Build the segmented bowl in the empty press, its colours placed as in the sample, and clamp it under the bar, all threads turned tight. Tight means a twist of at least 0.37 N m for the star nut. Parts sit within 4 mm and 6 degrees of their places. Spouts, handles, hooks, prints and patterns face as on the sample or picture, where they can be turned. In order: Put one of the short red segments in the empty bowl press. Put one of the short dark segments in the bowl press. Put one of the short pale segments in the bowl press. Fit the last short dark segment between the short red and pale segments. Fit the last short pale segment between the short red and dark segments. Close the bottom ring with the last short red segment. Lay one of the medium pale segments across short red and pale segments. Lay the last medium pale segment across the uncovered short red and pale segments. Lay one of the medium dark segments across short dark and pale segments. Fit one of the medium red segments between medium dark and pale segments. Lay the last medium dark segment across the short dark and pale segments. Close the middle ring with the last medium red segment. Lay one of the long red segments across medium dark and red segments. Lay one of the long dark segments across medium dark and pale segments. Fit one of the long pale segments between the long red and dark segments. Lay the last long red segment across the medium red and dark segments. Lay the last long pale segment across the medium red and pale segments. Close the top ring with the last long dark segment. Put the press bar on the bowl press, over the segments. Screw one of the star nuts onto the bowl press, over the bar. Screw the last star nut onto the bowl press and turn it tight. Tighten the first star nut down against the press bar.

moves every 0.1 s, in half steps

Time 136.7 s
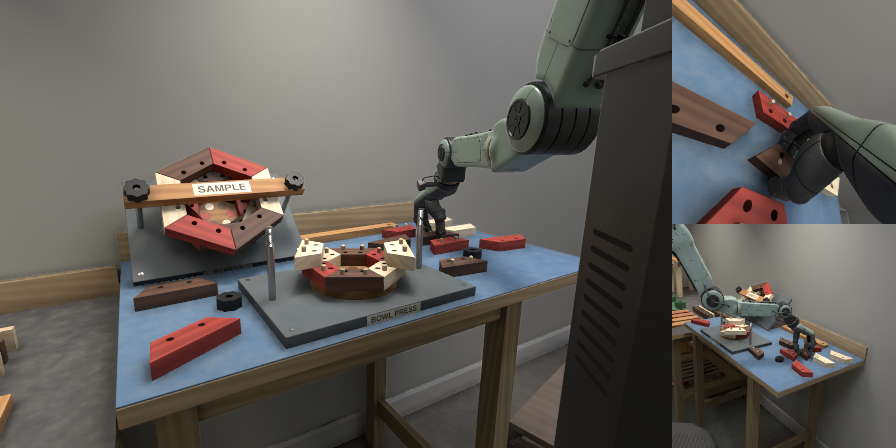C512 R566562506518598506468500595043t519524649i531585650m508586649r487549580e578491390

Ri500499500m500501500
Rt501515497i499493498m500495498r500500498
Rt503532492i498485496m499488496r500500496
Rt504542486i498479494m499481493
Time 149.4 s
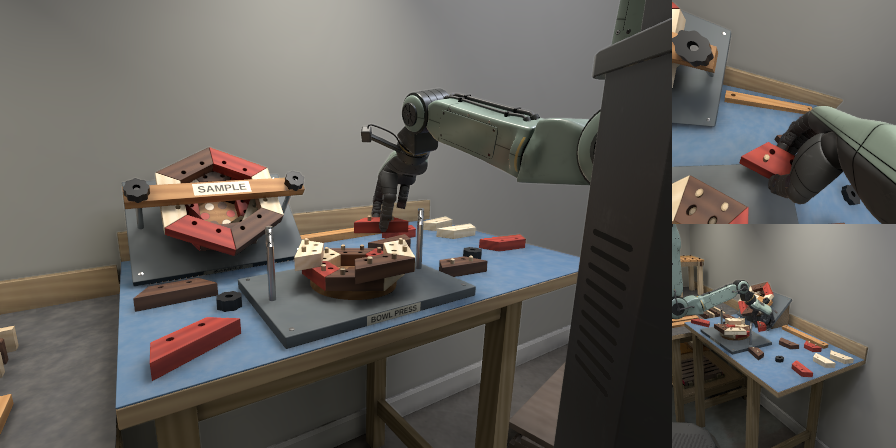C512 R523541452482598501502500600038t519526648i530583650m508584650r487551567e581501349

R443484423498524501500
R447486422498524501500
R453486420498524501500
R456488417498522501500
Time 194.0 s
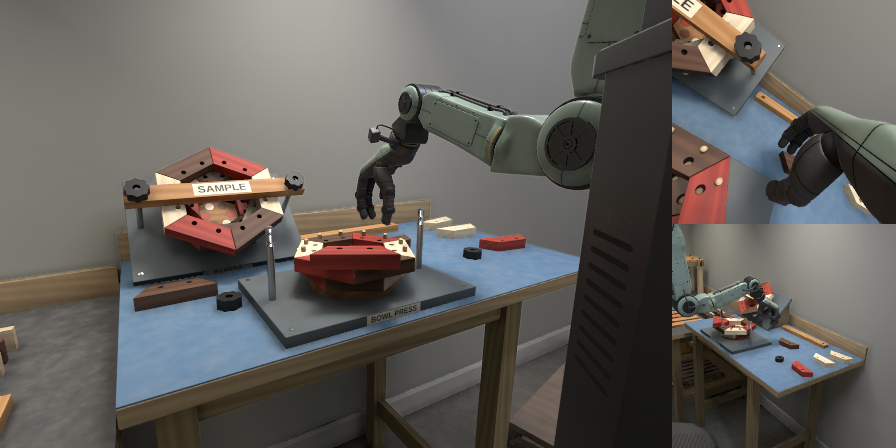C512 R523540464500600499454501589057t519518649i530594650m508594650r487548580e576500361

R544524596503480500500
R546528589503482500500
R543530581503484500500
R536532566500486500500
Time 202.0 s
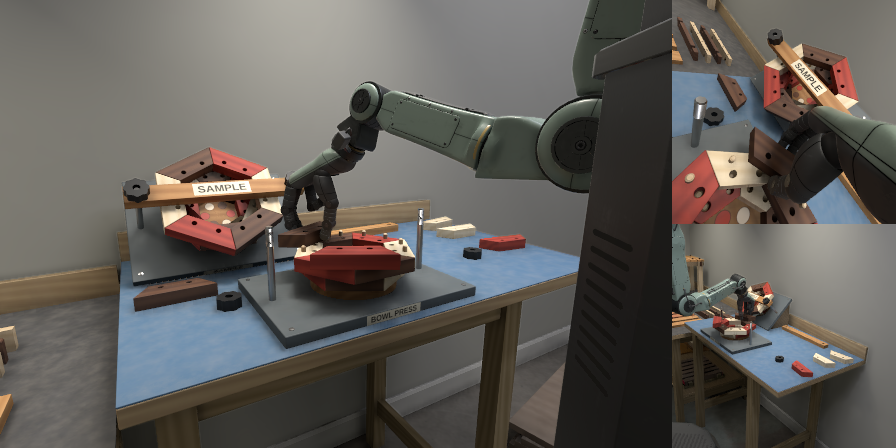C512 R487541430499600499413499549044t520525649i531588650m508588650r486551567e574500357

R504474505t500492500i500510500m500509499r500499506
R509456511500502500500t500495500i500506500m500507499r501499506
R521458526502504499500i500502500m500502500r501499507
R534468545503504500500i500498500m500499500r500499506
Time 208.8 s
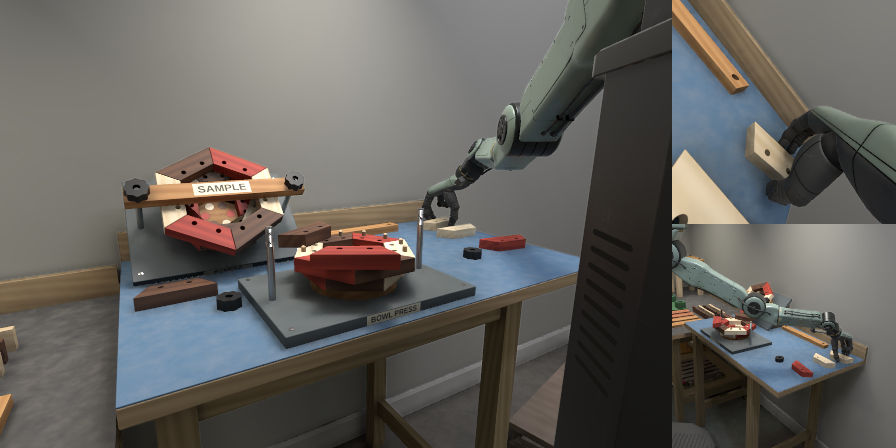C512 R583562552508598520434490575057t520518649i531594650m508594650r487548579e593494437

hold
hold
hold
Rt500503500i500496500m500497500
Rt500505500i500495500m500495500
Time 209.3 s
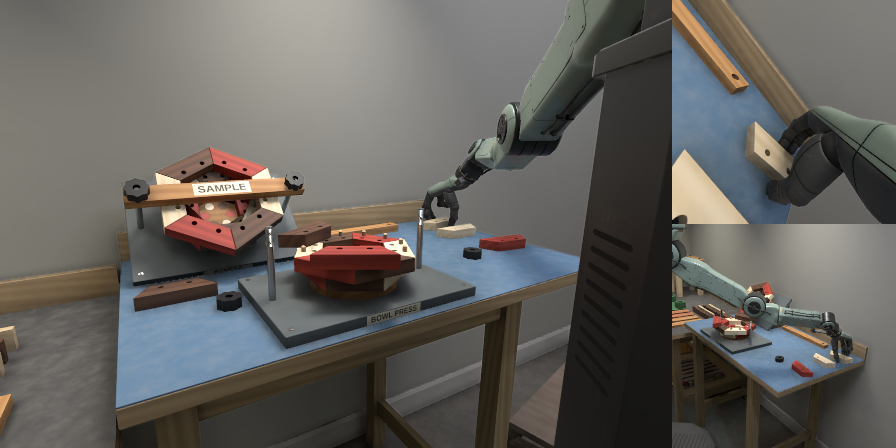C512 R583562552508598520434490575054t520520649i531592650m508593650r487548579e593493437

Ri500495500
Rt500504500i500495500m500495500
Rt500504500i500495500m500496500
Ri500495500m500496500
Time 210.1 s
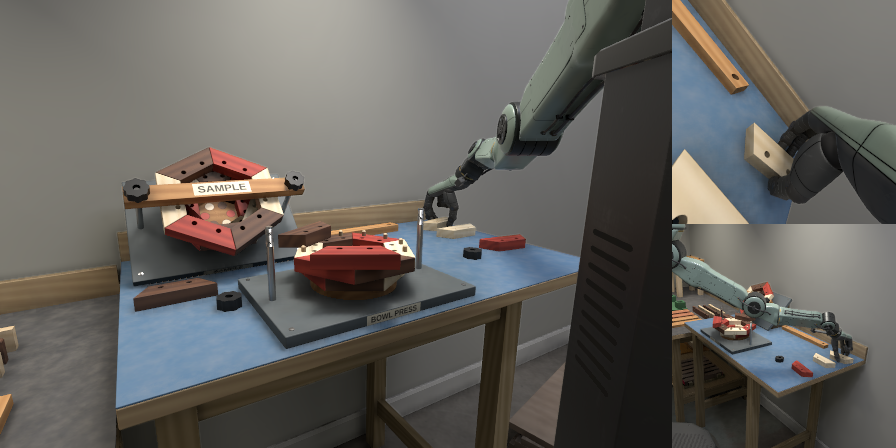C512 R583562552508598520434490575040t519525649i530585650m508586649r487548579e593493437

Rt505542486i498480494m499481493
Ri498480494r500500496
Ri498478494m499480493r500500497
Rt504540486r500500497
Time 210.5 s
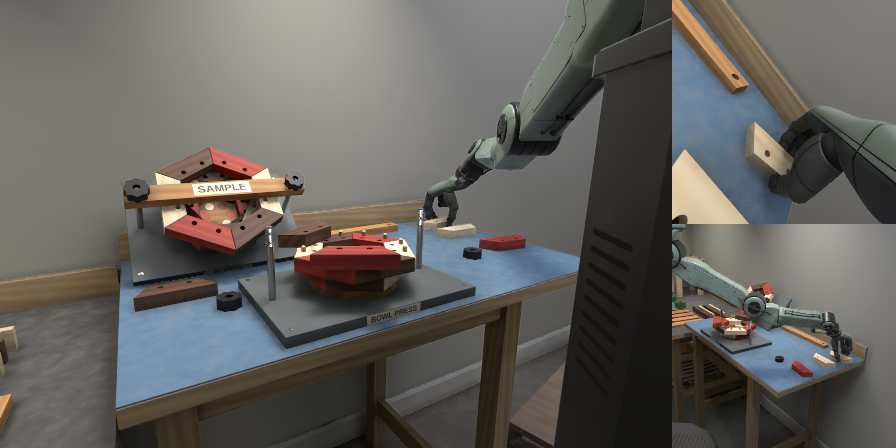C512 R583562552508598520434490575038t520527648i530584650m508585649r487548574e593493437

Rr500501497
hold
Rm500482494r500501497
R500496500
R500484500r500501497e499492496
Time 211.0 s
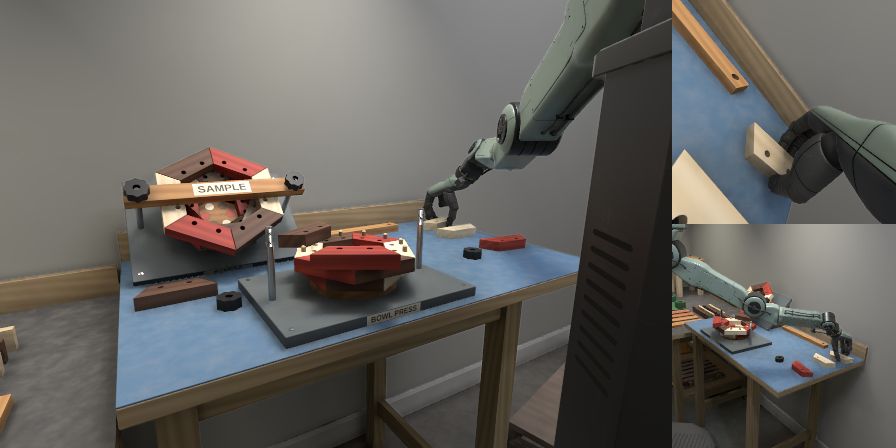C512 R583562552508598520434490575038t519527648i530584650m508585649r487550570e592494437

R500470500e500478497
R500456500e499472496
R500458497m499481493r500502499e499472496
R500462500e500468497
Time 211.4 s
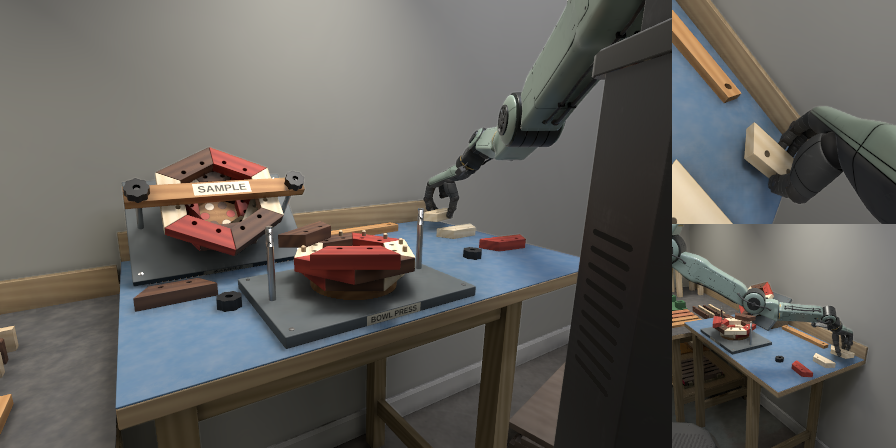C512 R583554552508598520434490575038t519527648i530584650m508585649r487551568e592488436

R500468500e500466500
R500468500e500466500
R500466500e499466498
R500466500e499466498
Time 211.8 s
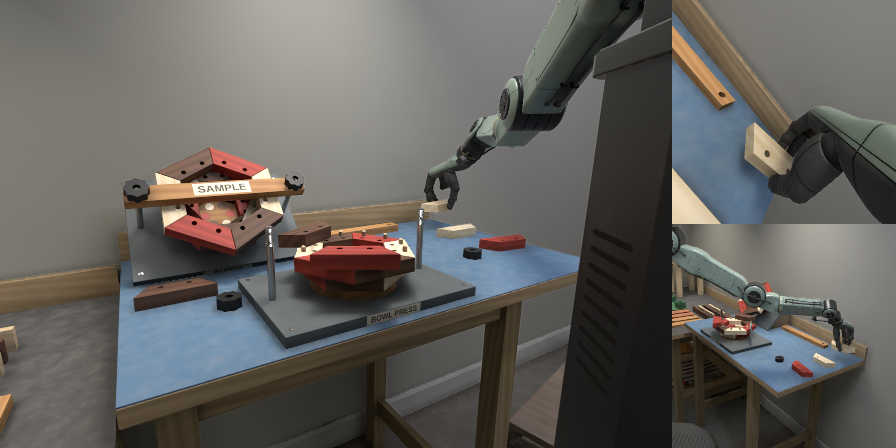C512 R583546552508598520434490575038t519527648i530584650m508585649r487552567e592481436

R500466500e499466498
R500468500e500466497
R500468500e500466497
R500466500e500466497
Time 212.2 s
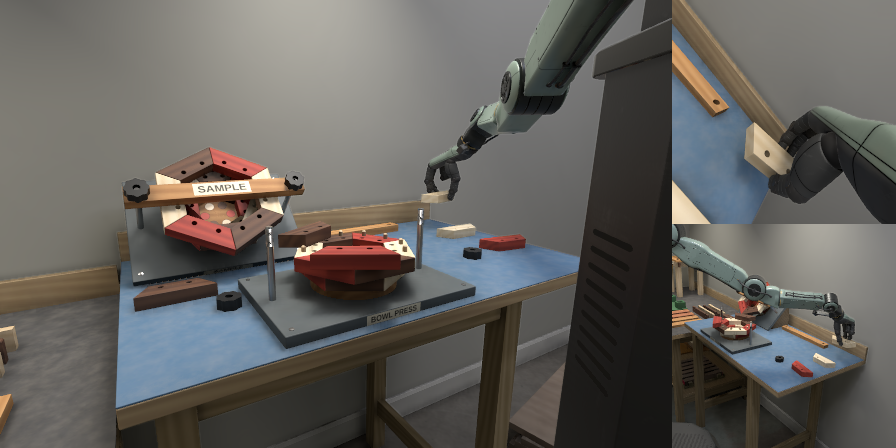C512 R583539552508598520434490575038t519527648i530584650m508585649r487552567e592473436

R500470500e500466500
R500482500e500466500
Re500480500
R500500500
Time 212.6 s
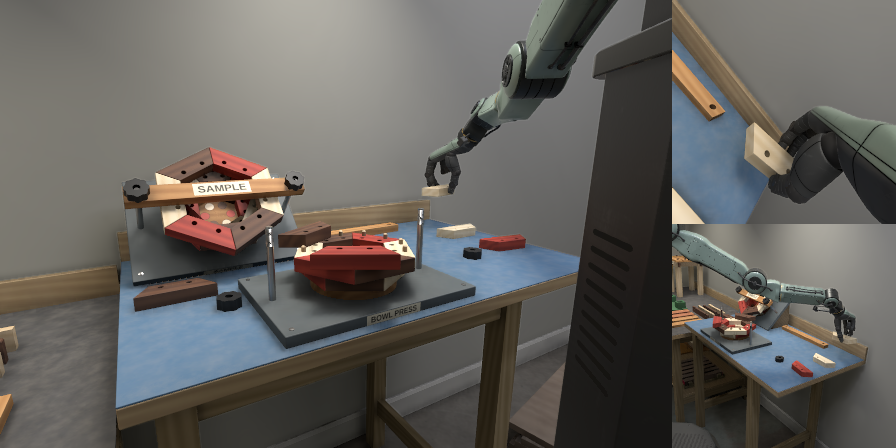C512 R583535552508598520434490575038t519527648i530584650m508585649r487552567e592467437

hold
hold
R488496482501496502500
R475496463501490502500
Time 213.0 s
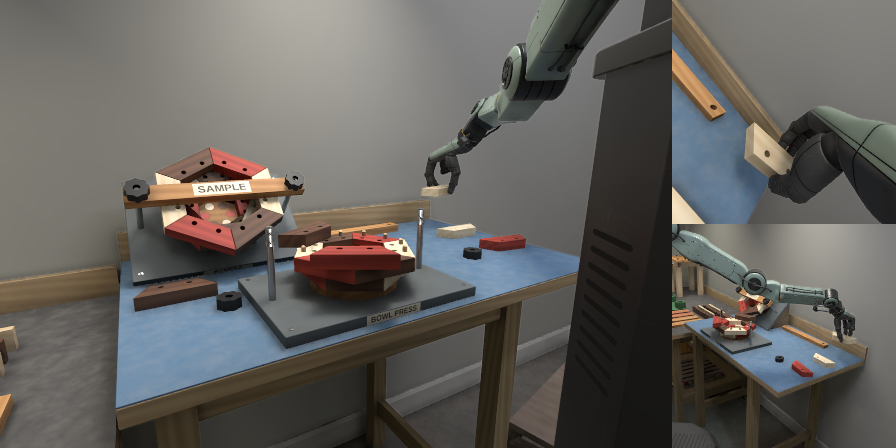C512 R582535551507598520433490574038t519527648i530584650m508585649r487552567e592470435

R469498453500488500500
R463494445500486500500
R460496437500484500500
R453496430499480498500
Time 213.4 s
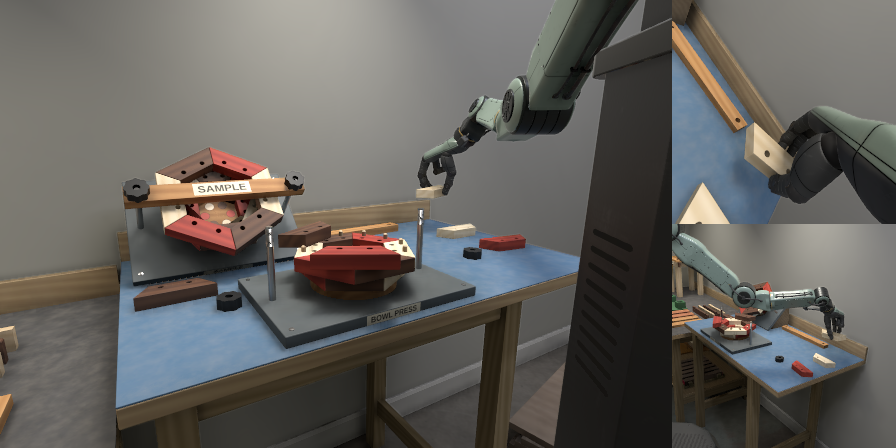C512 R574534539505597522426489566038t519527648i530584650m508585649r487552567e589485424

R445494419497476500500
R440494410498476501500
R440494410498476501500
R440494410498476501500
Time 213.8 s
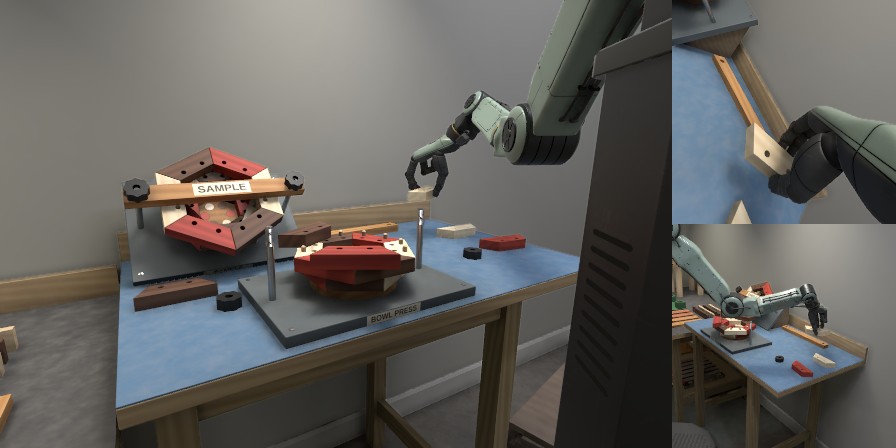C512 R562533520502597523415489552038t519527648i530584650m508585649r487552567e585498411

R438494411497474500500
R440494410497474500500
R440494410498476501500
R440494410498476501500
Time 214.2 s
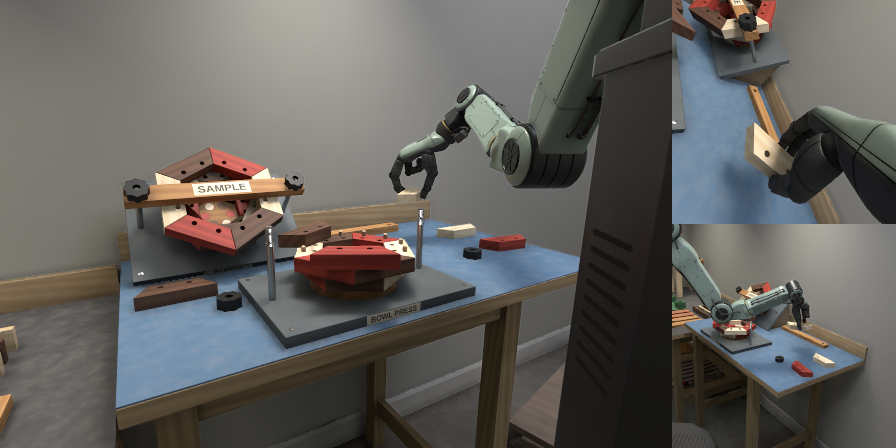C512 R548531500498597523407490536038t519527648i530584650m508585649r487552567e581506400

R438494411497474500500
R438494411497474500500
R440494413497476503500
R441494411497476503500
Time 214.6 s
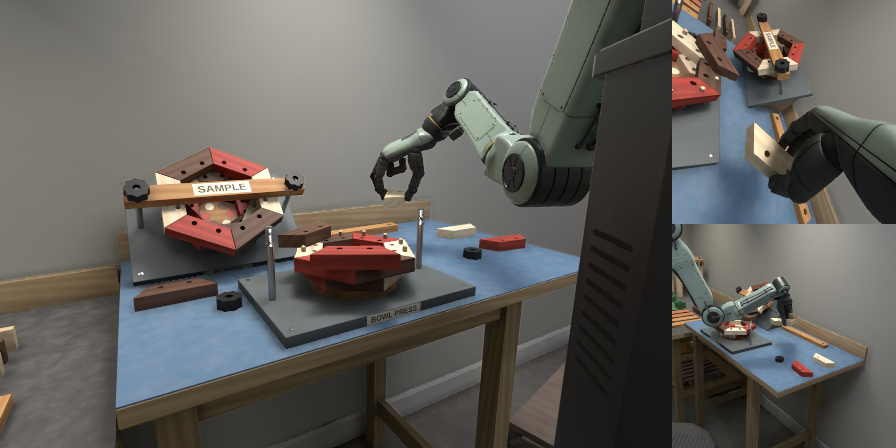C512 R534530480494597522402490518038t519527648i530584650m508585649r487552567e577511389

R440494410497474500500
R440494410497474500500
R438494411498476501500
R438494411498476501500
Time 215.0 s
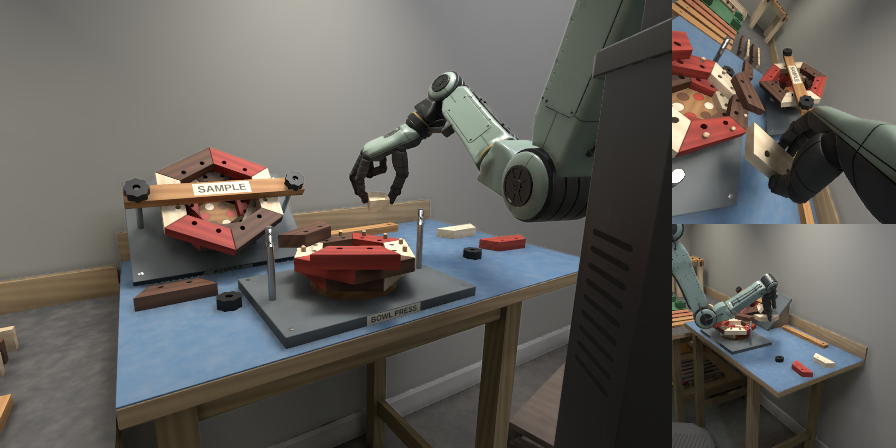C512 R521529461490597520401490499038t519527648i530584650m508585649r487552567e574514380

R441494411498474501500
R441492411498474501500
R440492413498474501500
R438494411498476501500
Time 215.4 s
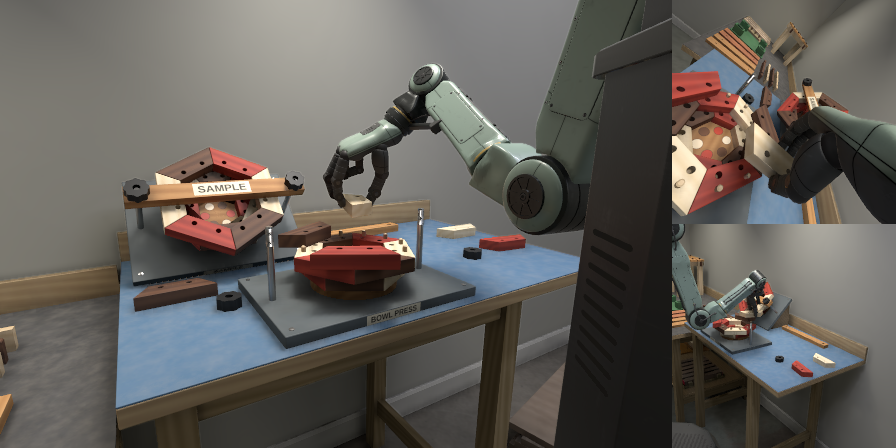C512 R508527441486597518403490480038t519527648i530584650m508585649r487552567e572516373

R438494411497476500500
R441494411497476500500
R441492411498476501500
R443494417498476501500
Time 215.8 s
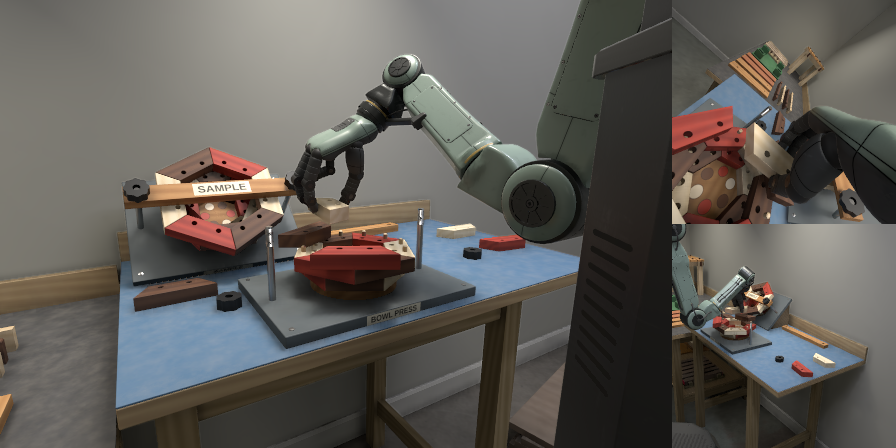C512 R494526421484598515408491463038t519527648i530584650m508585649r487552567e569517367

R448498426498478501500
R461508442498484501500
R473522460498488501500
R485530479
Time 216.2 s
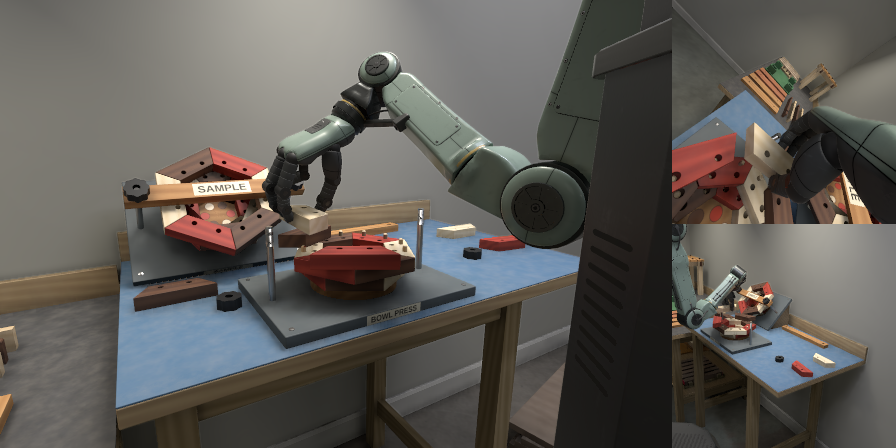C512 R485528408483598513413491451038t519527648i530584650m508585649r487552567e568517364

R495528491
R499520498
hold
R500500500
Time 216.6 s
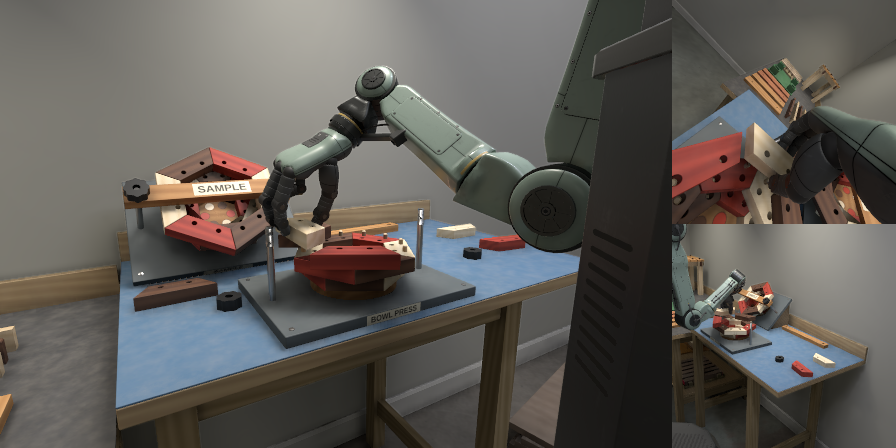C512 R484533407482598512414490451038t519527648i530584650m508585649r487552567e569518362

hold
hold
R500506500499498498500
R501514502497496497500
R501518502
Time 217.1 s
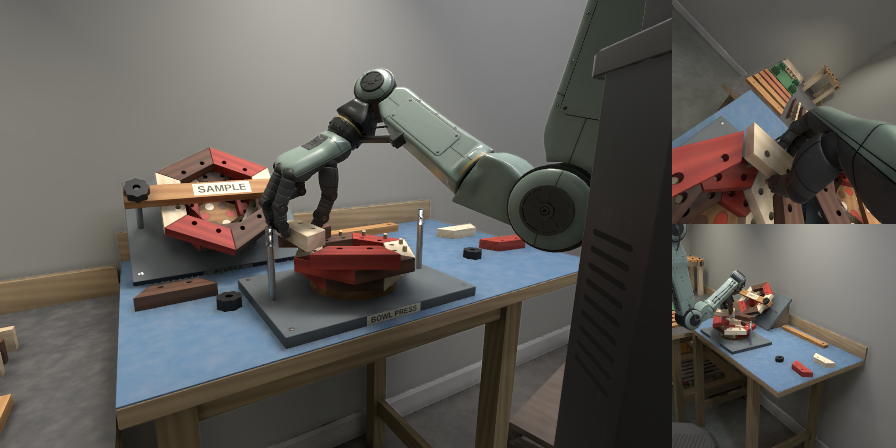C512 R484534407483598511414491449038t519527648i530584650m508585649r487552567e569518363

R504516502
R504514502
R503510500
R500508500502500499500
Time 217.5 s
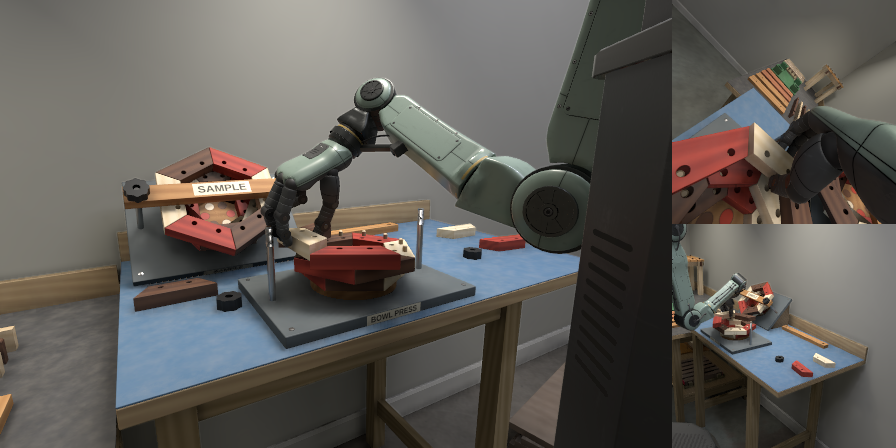C512 R485537407483598510414491449038t519527648i530584650m508585649r487552567e570518362

R500508500t505541486
R500512500
R503516500
R503516500
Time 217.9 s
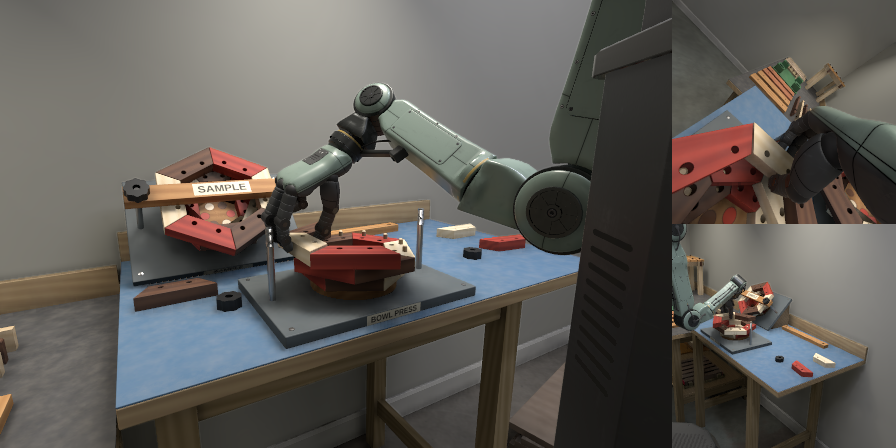C512 R485540407483598511414491449038t520527649i530584650m508585649r487552567e571518361

R503514500
R503510500
hold
R501510502
hold
Rt504531491i499484496m499486496
R501508502t501511498i500494499m500495499
R501506502t500499500i500501500m501500500
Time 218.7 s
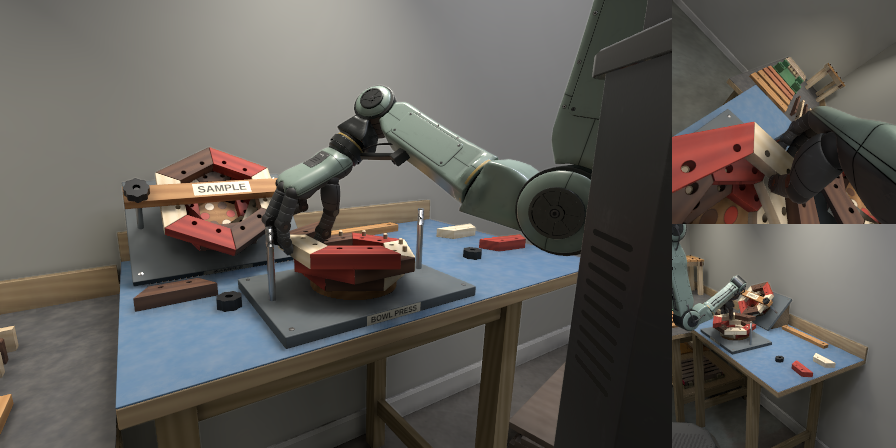C512 R485541407483598512414491449039t520527648i531584650m508585649r487552567e571518361

R501504502m500501500
Rt500499500
R502500499i499500500m499500500
R502496499t500497500i500502500m500502500
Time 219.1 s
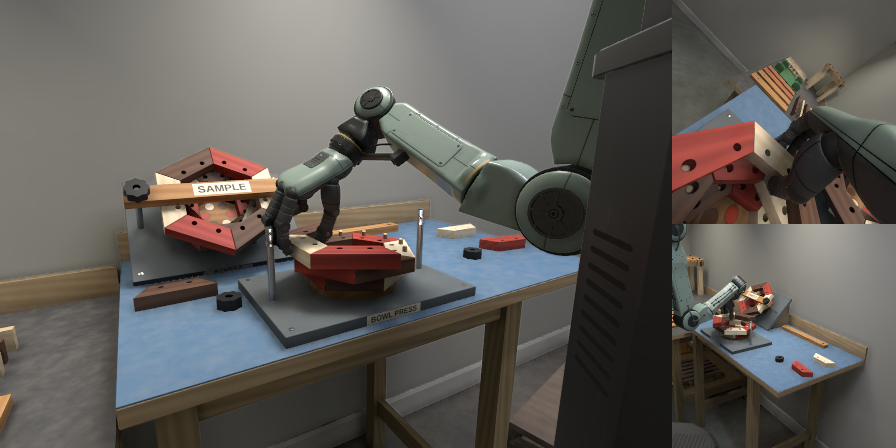C512 R485541407484598511414491449043t519525649i531587650m508587650r487552567e571518361

Rt500493500i500507500m500507500r500498503
R500490500t500491500i500510500m500511500r500497507
R500468500t500495500i500506500r500497508
R501444502t500499500i500501500r500498508
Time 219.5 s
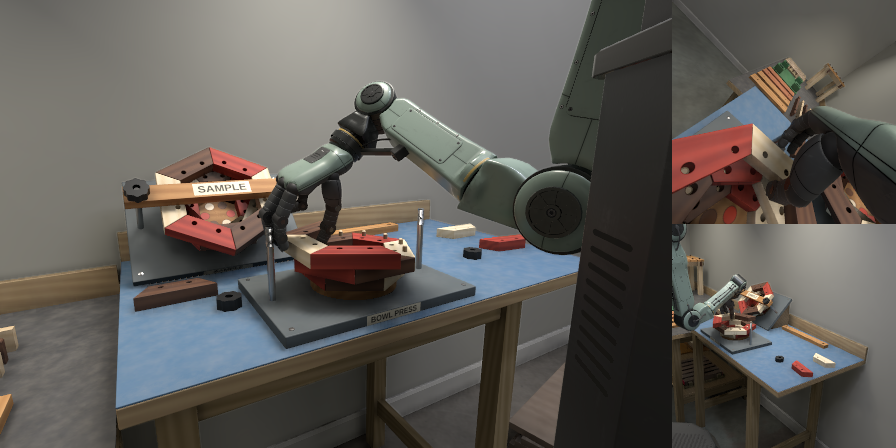C512 R485537407483598511414491449060t519517649i530595650m508597650r487549574e570518362

R505438506500504500500m500499500
R514446514499508498500m500497500r500500504
R532468530497514497500m500496500
R549488545497520497500
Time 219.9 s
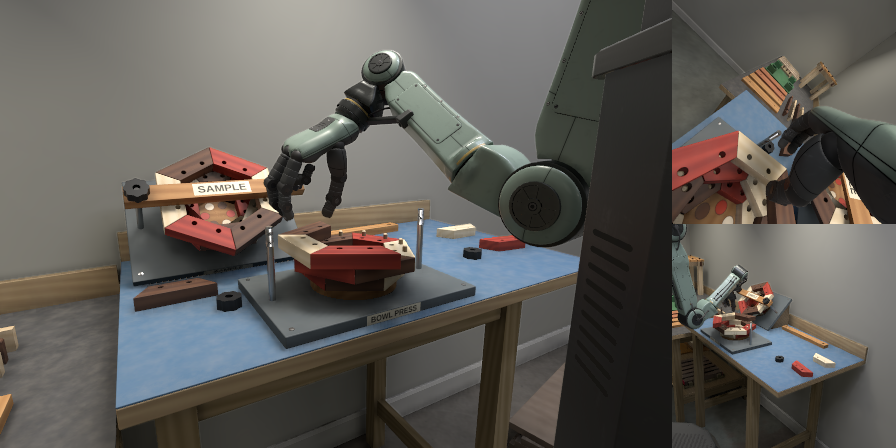C512 R489526411485598512411492455058t519518649i530594650m508595650r487548579e568517366

R565502558497528497500
R575506568497534497500
R579506572497534497500
R581508571497534497500
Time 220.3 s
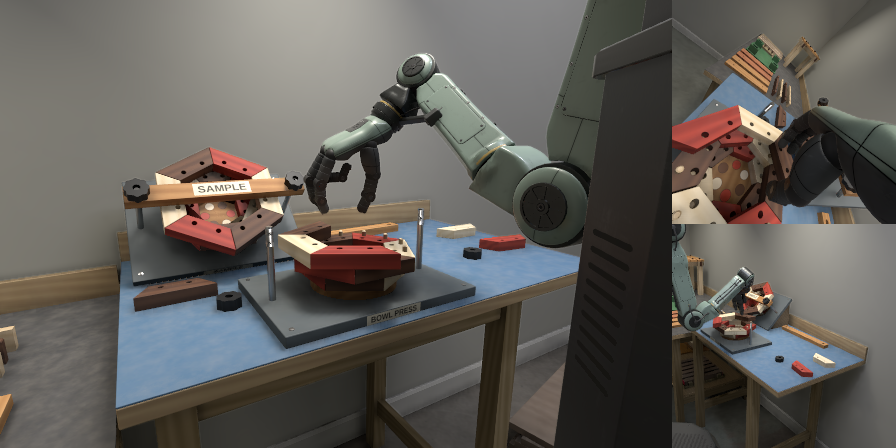C512 R505527425489599512403492477057t519518649i530594650m508594650r487549580e573518366

R582510570497536497500
R582508570497536497500
R584508569499536496500
R585510567499536496500
